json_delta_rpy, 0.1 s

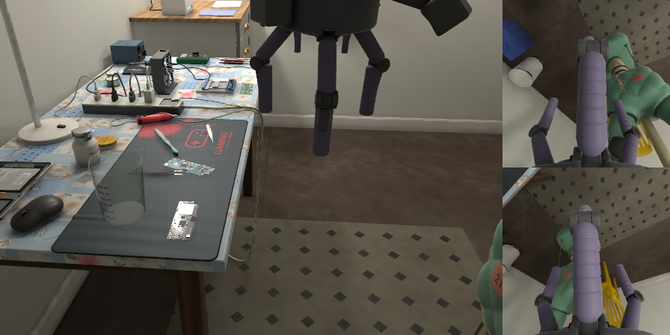R 477 -387 299, 0 0 -100, 0 -100 0, 102. L 520 121 368, 0 0 -100, 0 -100 0, 102. Camera 551 480 528, 7 -86 -50, -100 -8 0

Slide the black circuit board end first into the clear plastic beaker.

{"right": {"position": {"x": -0.2, "y": -0.2, "z": -9.5}}, "left": {"position": {"x": 0.0, "y": -0.3, "z": -9.5}}}
